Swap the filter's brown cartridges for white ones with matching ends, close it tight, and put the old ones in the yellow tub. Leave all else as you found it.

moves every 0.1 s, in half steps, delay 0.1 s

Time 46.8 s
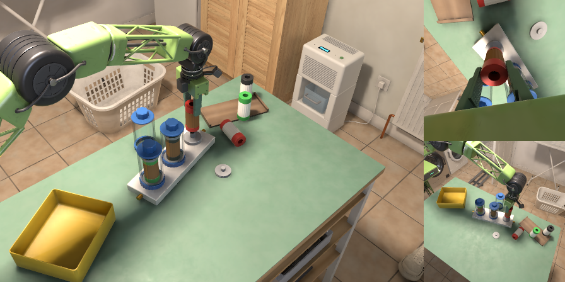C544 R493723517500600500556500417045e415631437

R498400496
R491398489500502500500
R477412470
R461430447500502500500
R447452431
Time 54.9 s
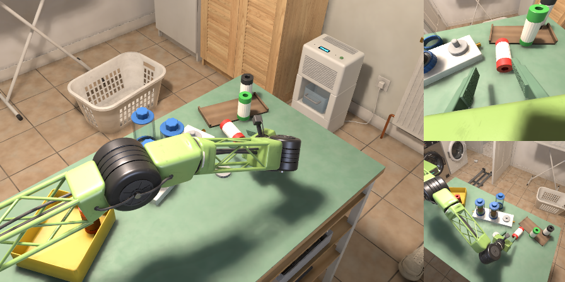C544 R531750513455547576583490555068e462690411

R522524524498514525500
R509512511501506510500
hold
hold
hold
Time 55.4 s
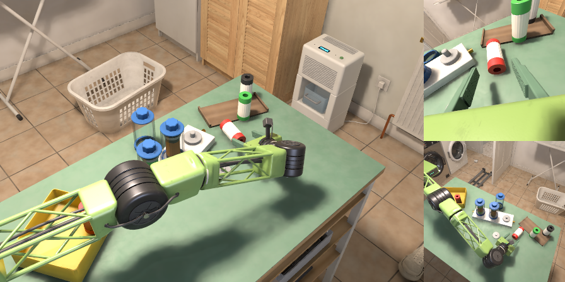C544 R534753516455542578587500550068e463703412

hold
R487520523
R474538545
R470546557
R473538552
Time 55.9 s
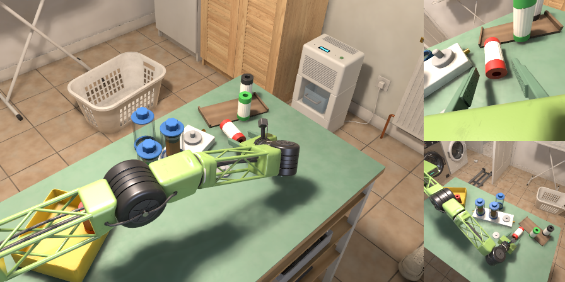C544 R530759524455542578587500550068e461707417

R484522531
R495510511
R498496499500500500500
R500500500500500500460
R500500500500500500460
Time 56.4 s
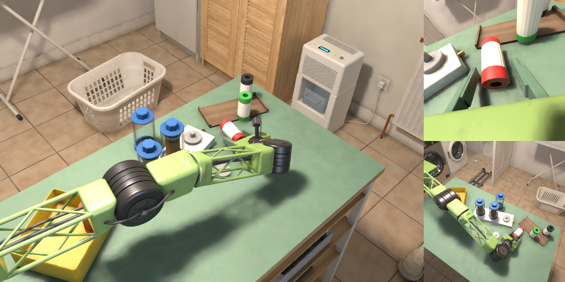C544 R528762528455542578587500550065e460710420

R500500500500500500460
R500498500500500500460
R500500500500500500490
R500500500500500500490
R500500500500500500490
